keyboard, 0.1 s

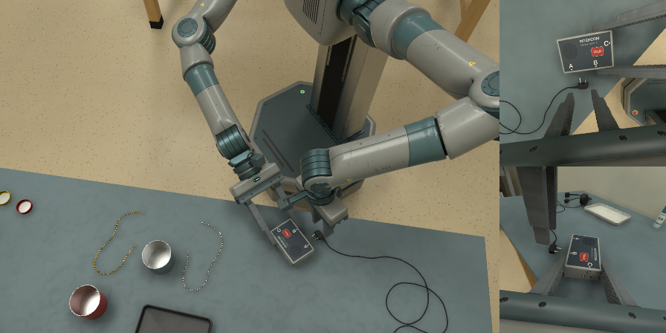R 60 1068 378, 48 47 -74, -84 0 -55, 65. L 153 1032 383, 14 99 -6, -54 13 83, 35. Camera 1089, -2 88 47, 100 2 0

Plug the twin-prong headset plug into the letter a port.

R> x10 L> a1 f5 s1
